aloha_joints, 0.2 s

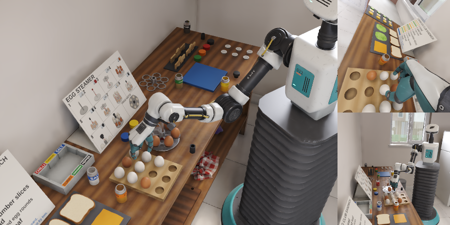R joints 41 3 79 4 -80 -3, 641 -242 145, 0 1 -100, 100 5 0, 33, tips 15 13 124, 14 80 125, 6 43 74, -10 40 66, -21 39 60. Torso joints 325. Base. Camera 1077 674 1268, -39 -63 -67, -85 53 -1
[0.715, 0.044, 1.379, 0.076, -1.395, -0.051, 0.35, 0.015, 0.013, 0.124, 0.014, 0.080, 0.125, 0.006, 0.043, 0.074, -0.010, 0.040, 0.066, -0.021, 0.039, 0.060, 0.325, 0.000, 0.000, 0.000]

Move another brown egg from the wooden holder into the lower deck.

[0.735, -0.016, 1.303, 0.025, -1.339, -0.057, 0.35, 0.015, 0.013, 0.124, 0.014, 0.080, 0.125, 0.006, 0.043, 0.074, -0.010, 0.040, 0.066, -0.021, 0.039, 0.059, 0.325, 0.000, 0.000, 0.000]
